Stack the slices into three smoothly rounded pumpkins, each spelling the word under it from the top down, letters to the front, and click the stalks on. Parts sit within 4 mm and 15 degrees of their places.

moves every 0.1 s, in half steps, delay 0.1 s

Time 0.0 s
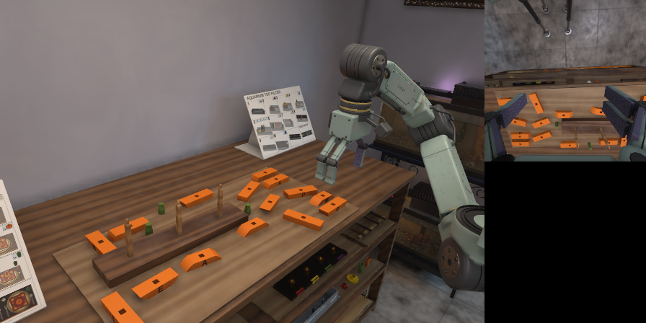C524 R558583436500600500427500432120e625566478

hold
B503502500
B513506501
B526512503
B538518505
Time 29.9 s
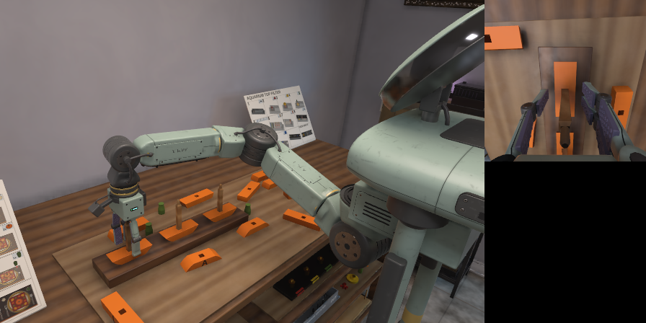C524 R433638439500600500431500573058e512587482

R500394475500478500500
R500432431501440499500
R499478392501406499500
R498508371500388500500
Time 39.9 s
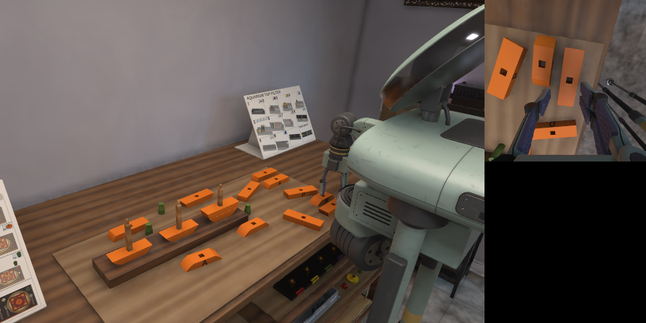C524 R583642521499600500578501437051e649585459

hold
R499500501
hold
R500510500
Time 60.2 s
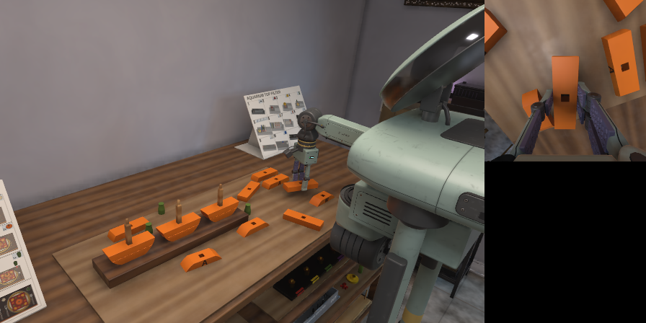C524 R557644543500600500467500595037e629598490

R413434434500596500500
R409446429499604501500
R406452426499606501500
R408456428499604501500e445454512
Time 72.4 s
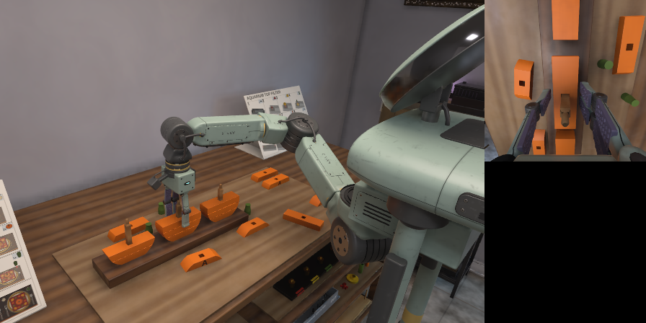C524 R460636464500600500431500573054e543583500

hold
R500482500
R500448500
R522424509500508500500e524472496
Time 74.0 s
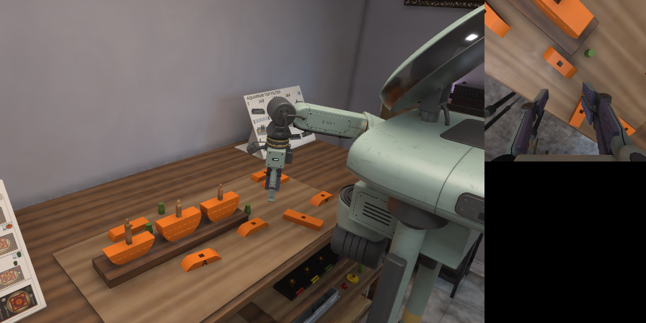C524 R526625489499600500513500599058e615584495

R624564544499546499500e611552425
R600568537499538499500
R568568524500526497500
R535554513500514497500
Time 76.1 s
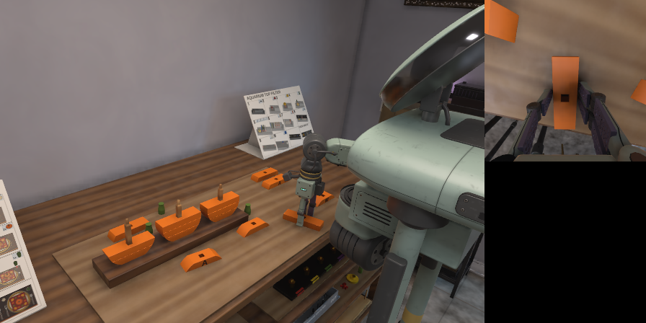C524 R555654499500600500549500587042e643601477

hold
hold
hold
R500496500
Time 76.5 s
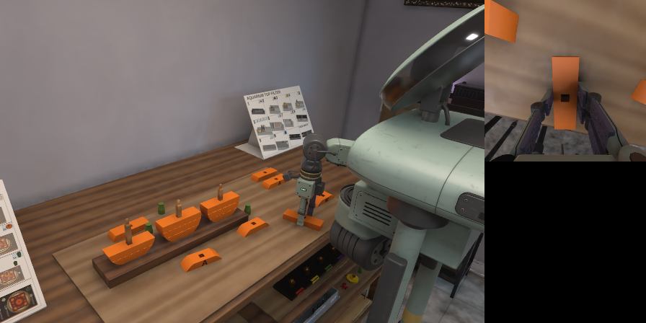C524 R555654499500600500549500587037e643601477

R500470500
R493442496
R463424482500490500500
R431420466499480499500
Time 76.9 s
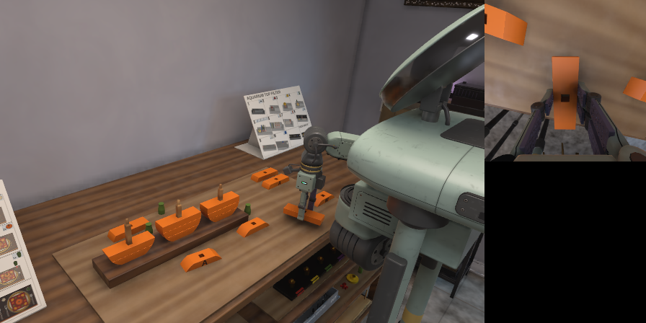C524 R555648498499600500549500587037e642598476

R405430453499472499500
R393442445500468500500
R389454443500466500500
R386460443499466501500
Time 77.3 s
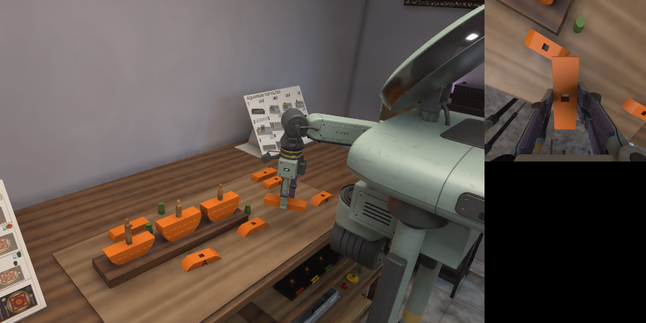C524 R535632488501600501530499595037e626586488

R386466443499466501500
R382468442499464501500e363482552
R382472442499464501500e355500549
R383474443499466501500e358496532
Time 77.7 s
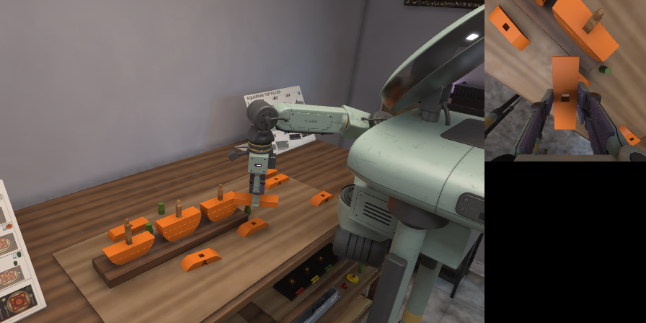C524 R511625477501600500505500600037e600578499

R385474442500466503500
R385476442501464501500
R382478442501464501500e353504495
R382480442500464503500e353520489
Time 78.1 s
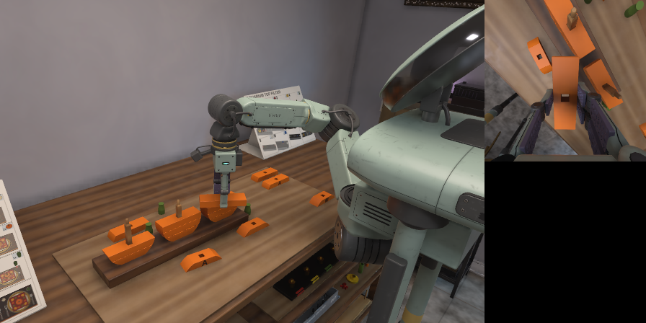C524 R487620465501600500480500598037e571576502

R383484443500466503500e365514475
R382484442500464503500
R381486440500464503500
R383488443500466503500
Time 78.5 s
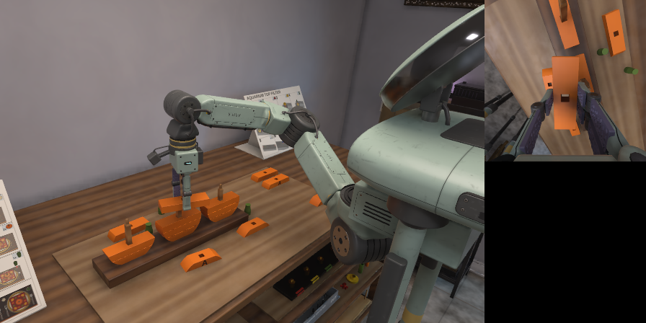C524 R463616453501600500457501590037e541578498

R381490443501464501500
R386496446501466501500
R406506455500472503500
R431512469500480503500
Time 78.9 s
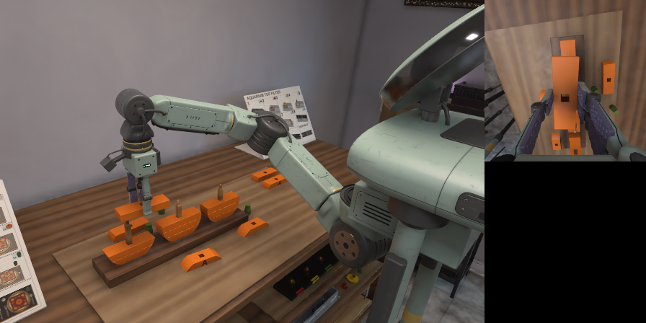C524 R440614441501600500436501577037e518578483

R465510487500490503500
hold
hold
hold
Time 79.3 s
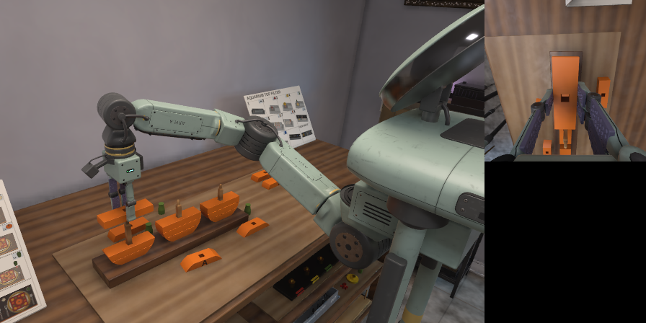C524 R433616438500600500431500572037e511580477

hold
hold
R499514501
R499530501
R500540500
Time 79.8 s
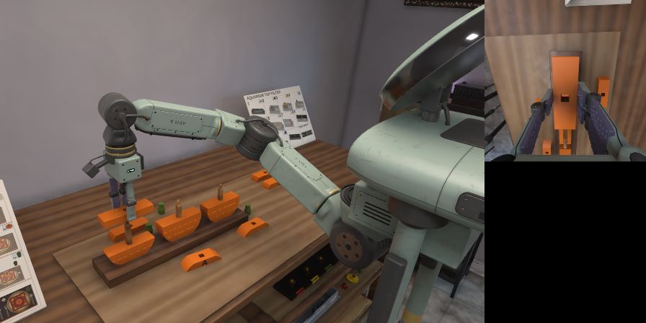C524 R433616438500600500431500573037e511580477

R500542500
R500554500
R500568500
R500562500
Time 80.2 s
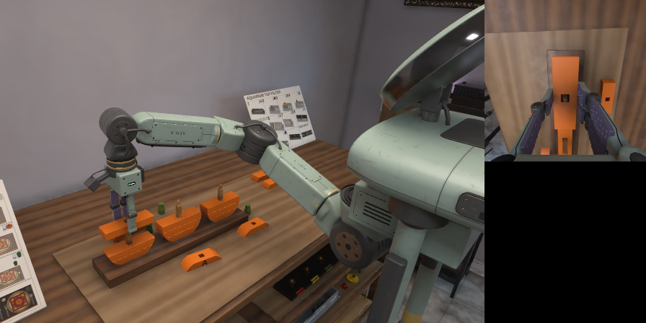C524 R433626438500600500431500573037e511585480

R500548500
R500524500
R500508500
hold
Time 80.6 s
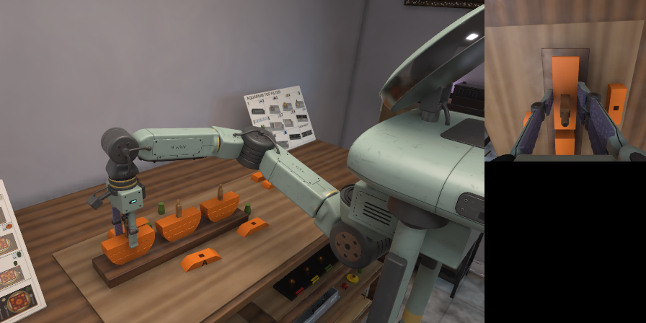C524 R433636438500600500431500573037e511589482

hold
R500500500500500500520
hold
hold
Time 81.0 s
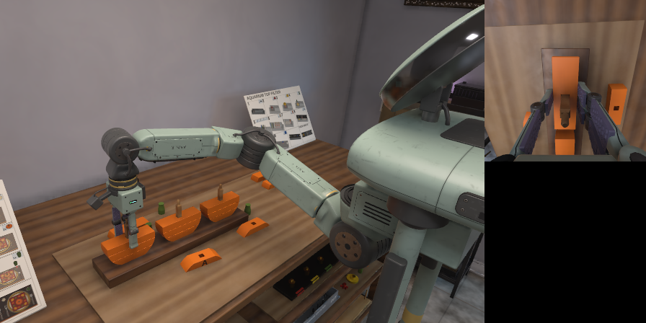C524 R433636438500600500431500573041e511589482

hold
hold
hold
R500484500
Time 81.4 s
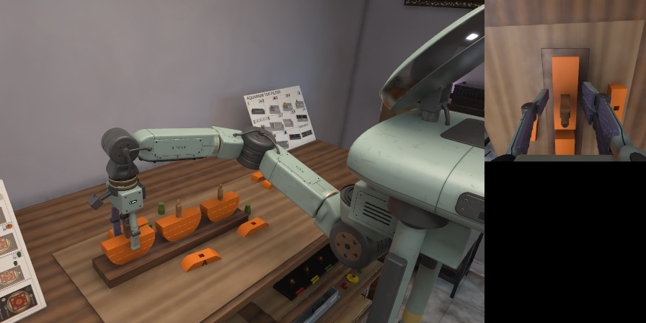C524 R433636438500600500431500573057e511589482

R500456500
R499422504
R496394510
R485404534500498500500
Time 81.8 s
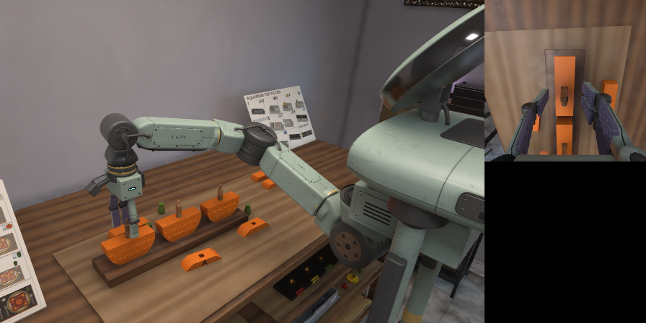C524 R433625439500600500431500573057e511585481

R468442570
R455494600501498499500
R450536610501498499500
R452564608
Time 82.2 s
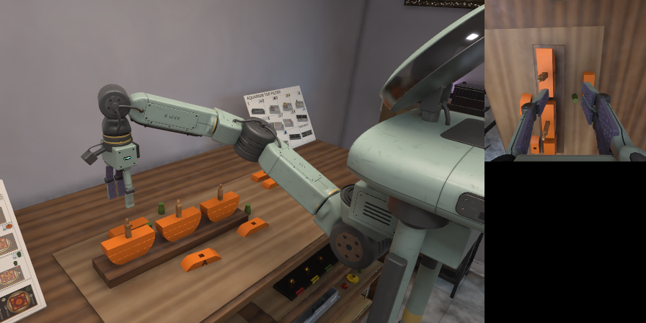C524 R426615454500600500430501572057e510581476

R453578601501498501500
R456586595
R459590587501498501500
R466588574501498501500
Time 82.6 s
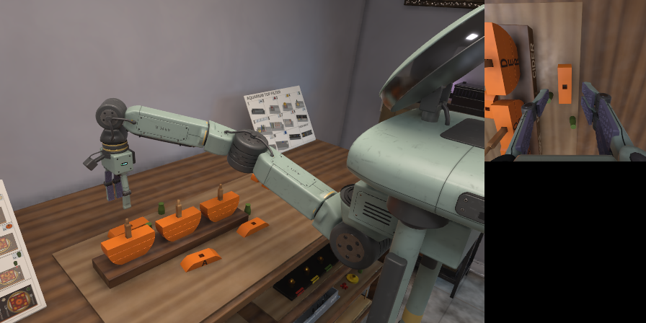C524 R418628472501600499430501571057e505589476

R475576552501498501500
R485554531
hold
R499508504
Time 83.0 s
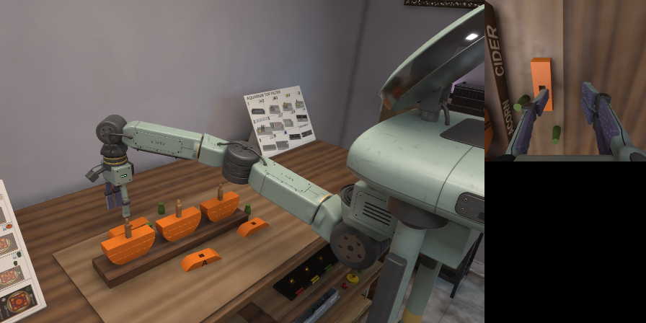C524 R413644483500600499429501570057e502597475

hold
hold
hold
R520502481
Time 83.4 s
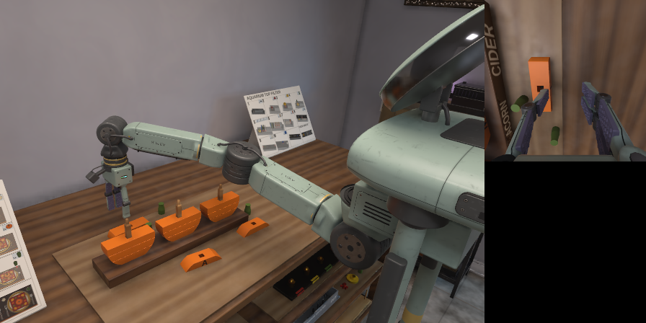C524 R413644484500600500429500570057e502598475

R540508461
R549520455
R540534461
R523544478
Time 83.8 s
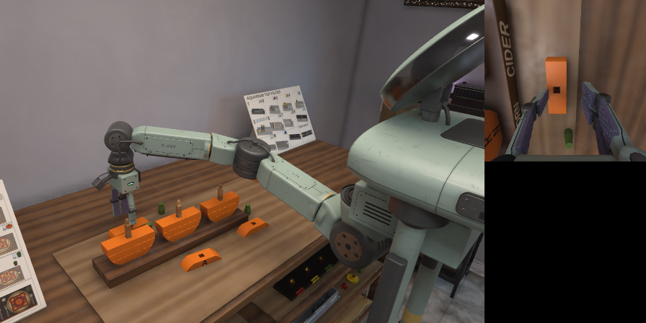C524 R420647477500600500429499570057e509597483

R509542492
R501526499
hold
R500500500500498500500
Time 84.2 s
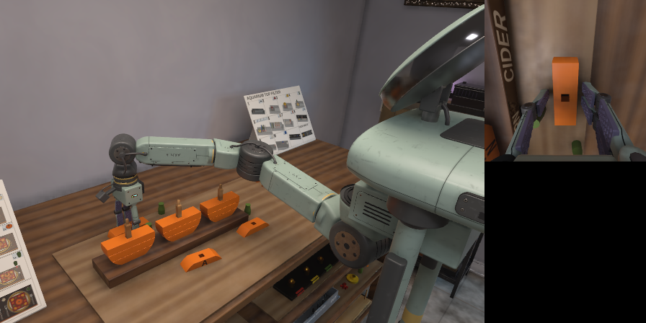C524 R422653475500600500429500570057e511601487

hold
hold
R500500500500500500470
hold
hold
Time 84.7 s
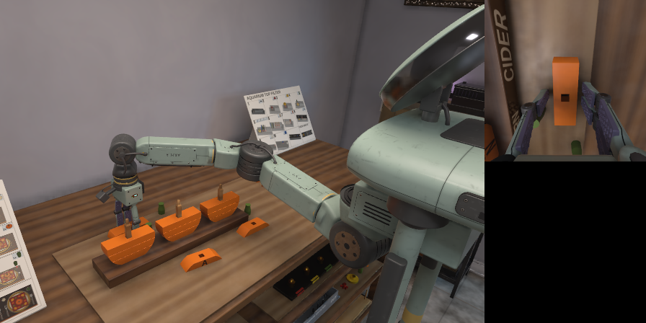C524 R422654475500600500428500570057e511601487

hold
hold
hold
hold
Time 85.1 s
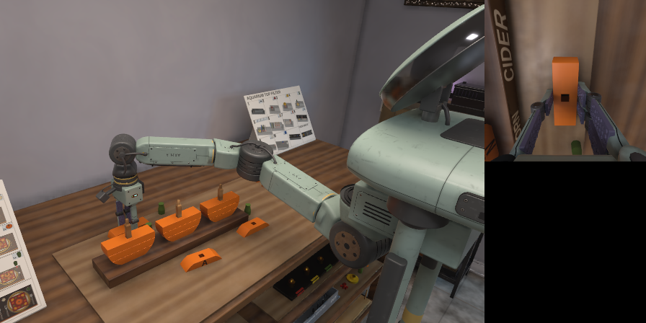C524 R422654475500600500428500570038e511601487

hold
R500494500
R500466500
R500430494
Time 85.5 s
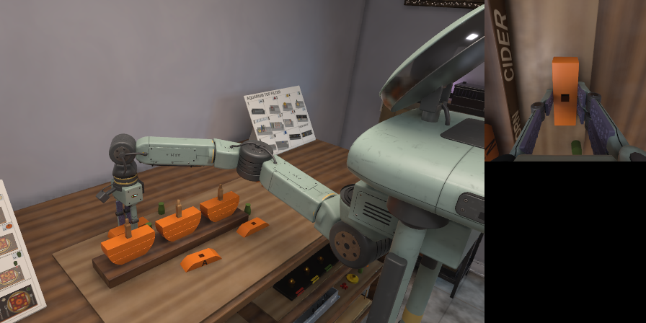C524 R422653475500600500428500570037e511600487

R507398473500502500500
R516382448
R525386423500502500500
R530400407
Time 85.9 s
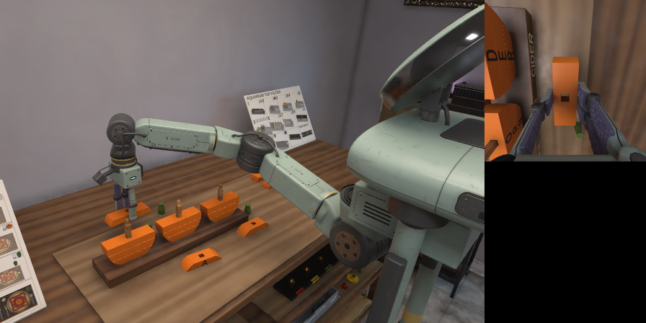C524 R423635469500600500429500570037e511591484

R534418392499504499500
R536432385
R531464400500504497500
R524490424
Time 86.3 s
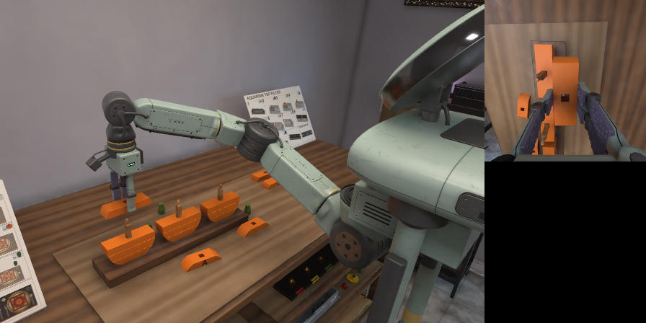C524 R430617449499600500430500572037e512581479

R513506459499502499500
hold
hold
R499500501
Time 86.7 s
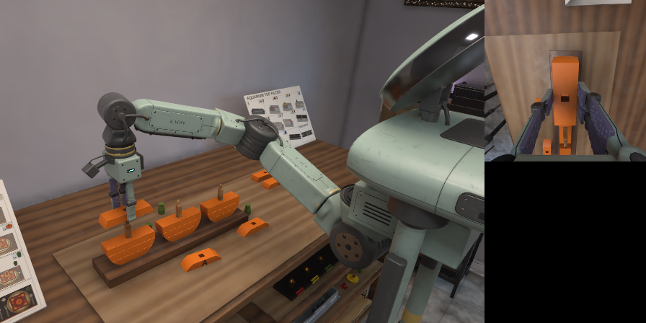C524 R433616438500600500431500573037e511579477

R499502501
R500516500
R500534500
R500548500
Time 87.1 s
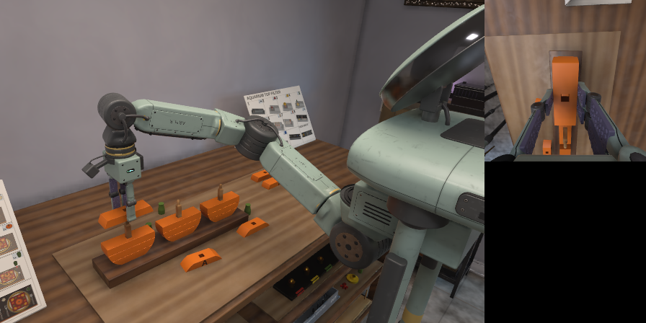C524 R433616438500600500431500573037e511580477

R499552501
R500552500
R500548500
R500530500
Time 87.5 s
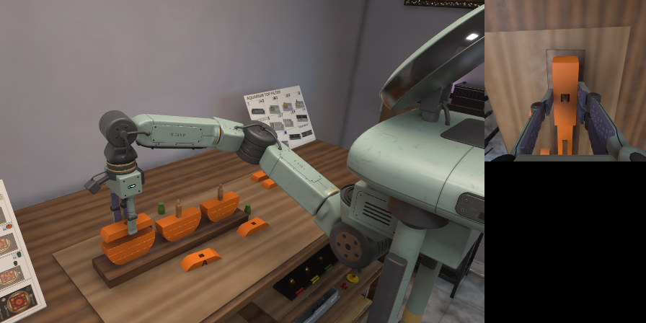C524 R433626438500600500431500573037e511585480

hold
hold
R500500500500500500519
hold
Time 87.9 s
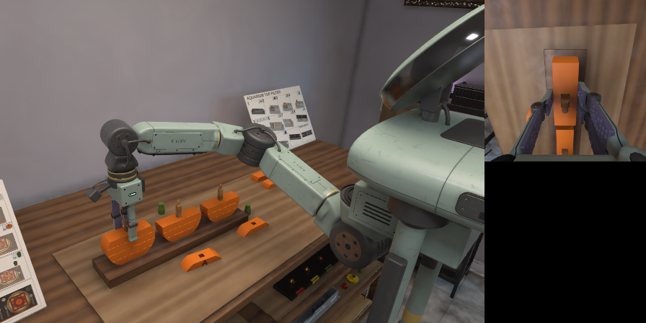C524 R433631438500600500431500573037e511586481

hold
hold
hold
hold
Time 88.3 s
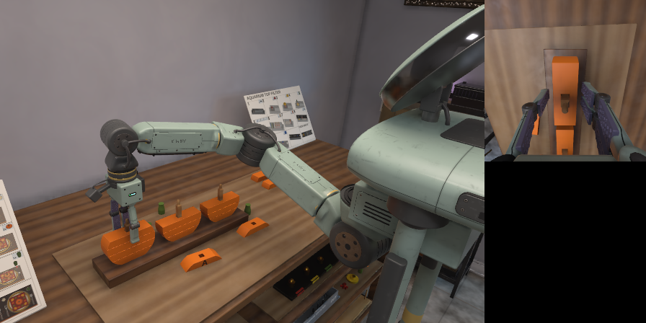C524 R433631438500600500431500573056e511586481

R500496500
R500472500
R503442503
R521420524
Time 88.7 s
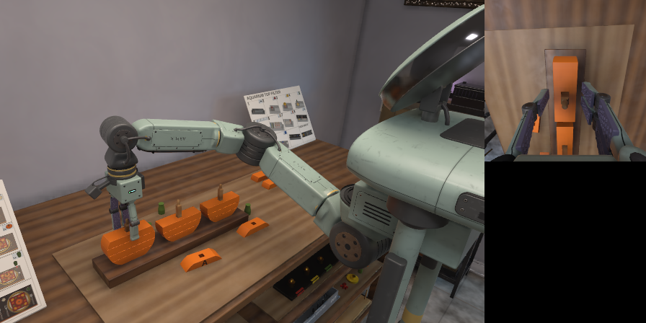C524 R433627438500600500431500573056e511585481

R543416553
R565438582
R579464596
R583488603
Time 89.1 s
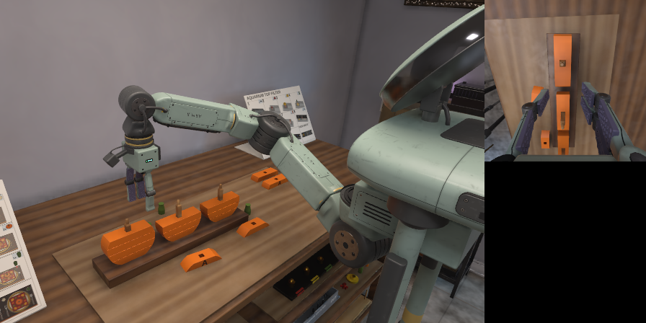C524 R443613450500600500431500573056e519578485

R586496606e594514565
R586504606
R589510609
R586514606
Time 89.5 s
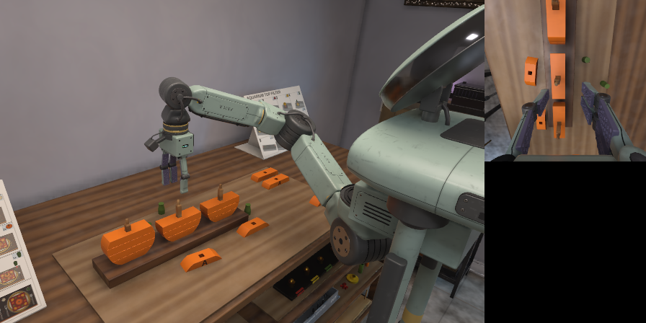C524 R458612469500600500431500573056e539580498

R586516603
R586518606501498499500e609502523
R586522606e606500514
R585522605e597512511
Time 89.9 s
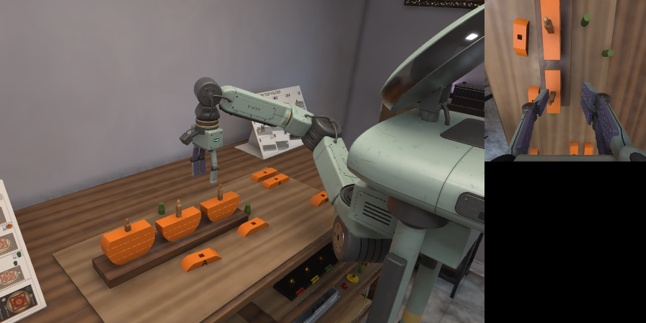C524 R476615490499600500431500572056e561584505

R585526605e590524510
R585526605e589504497
R586528603e585502493
R585528602e575512494
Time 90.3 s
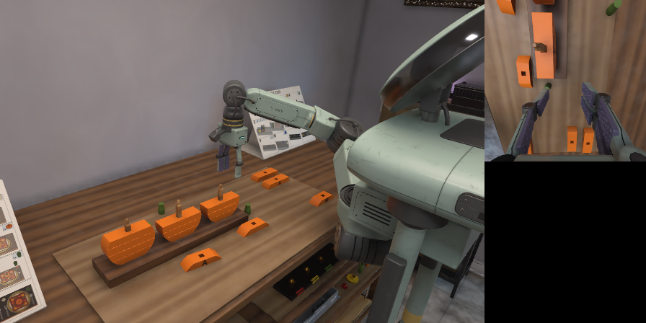C524 R496621514500600500431500572056e580586507

R583532603
R583536603e560510490
R583536603e553498485
R583536600
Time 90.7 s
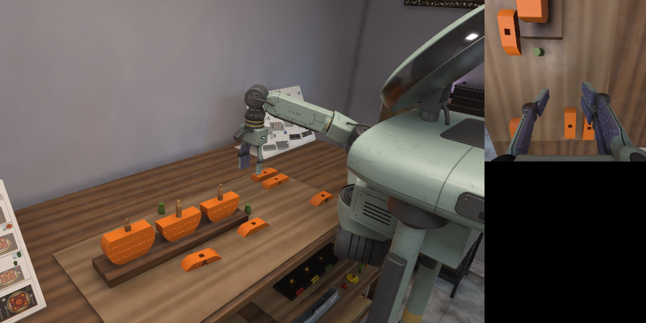C524 R514628535500600500431500572056e594589505

R583540600
R578546597
R575550595
R560550573
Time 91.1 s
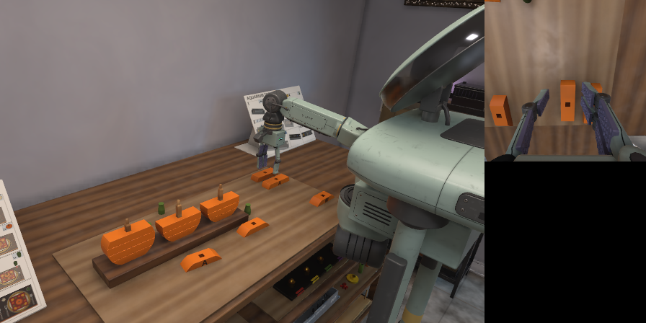C524 R531636555500600500431500572056e602593504

R544546552
R519530526
hold
hold
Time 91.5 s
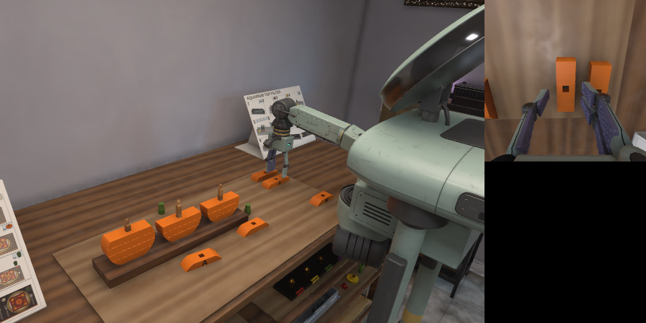C524 R538644565500600500431500572056e604598504

hold
R500520500
R500540500
R500548500
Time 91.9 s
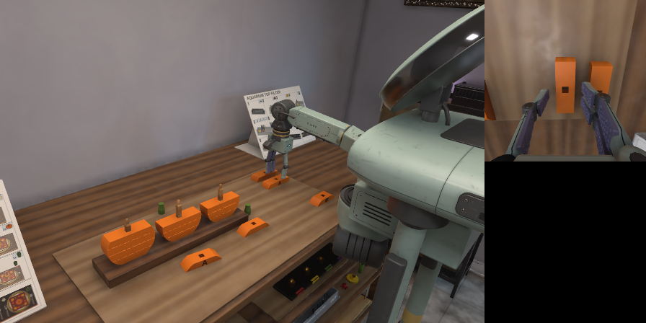C524 R538647565500600500431500572056e604598505

R500542500
R501524499
R500510500
hold
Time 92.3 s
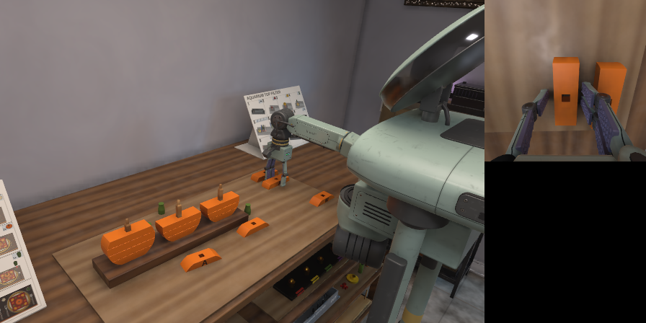C524 R538654565500600500431500572056e606603505

hold
R500500500500500500472
hold
hold
hold
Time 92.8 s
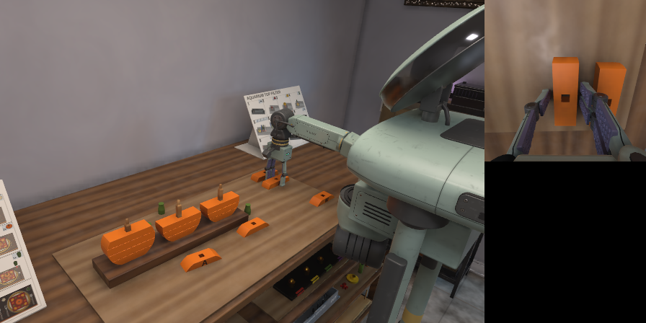C524 R538654565500600500431500572048e605603505

hold
hold
hold
hold
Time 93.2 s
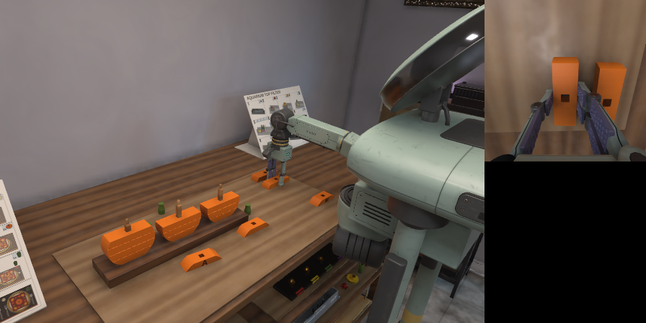C524 R538654565500600500431500572037e605603505

R500494500
R499470496499504501500
R493442487500514500500
R471430459500550500500e493444490
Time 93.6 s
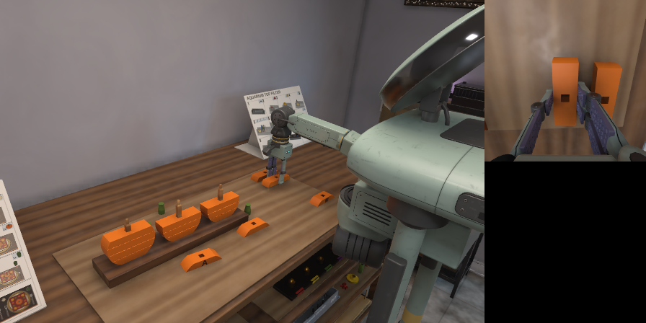C524 R538651564500600500431500573037e605602505

R449430427500586500500
R439438409500608500500
R441444407499612501500
R439450406497614500500
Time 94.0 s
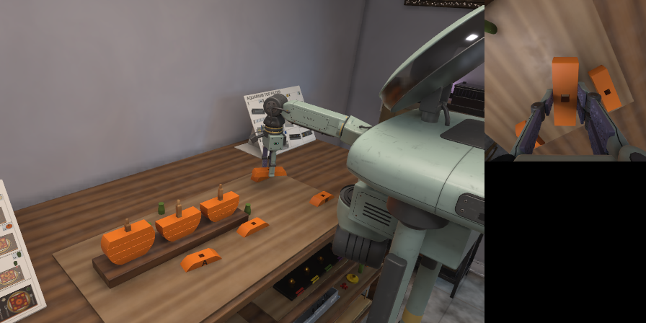C524 R528636550500600501485499599037e604590502

R434450403497618500500
R434452403499618501500
R435454404499616501500
R436456406499614501500
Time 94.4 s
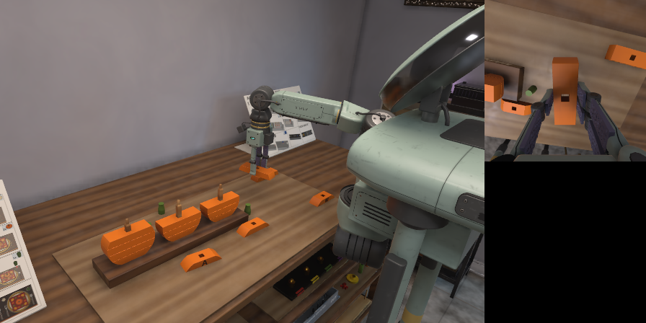C524 R515626530500600501563499578037e599577498

R438458407500612500500e461456485
R439462409500612500500e459472492
R441466410499610501500e456486501
R436470408499612501500e450490503
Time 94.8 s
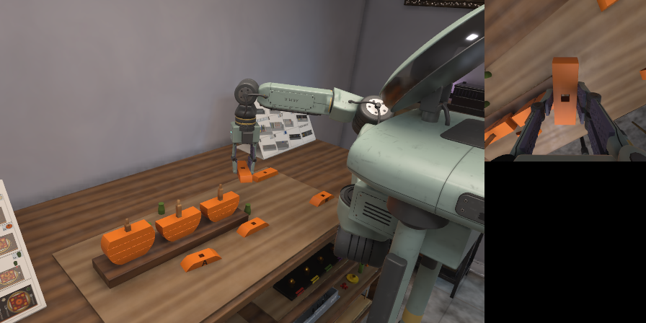C524 R504619514501600501598499520037e592566494

R438474407499612501500e445498509
R445488417500604500500e445506512
R457504436500582500500e454520519
R472514460499552501500e469524519
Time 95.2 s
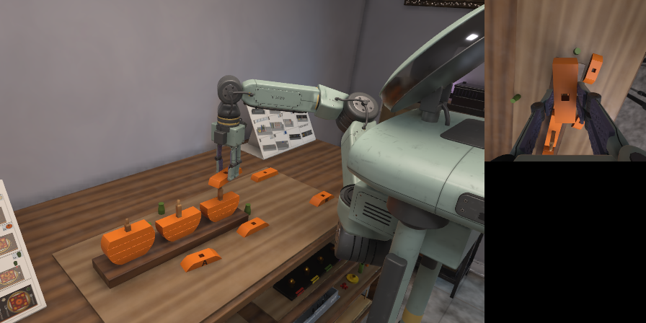C524 R491614495500600501584500446037e581565496

R488512481499526501500e486516511
hold
hold
hold
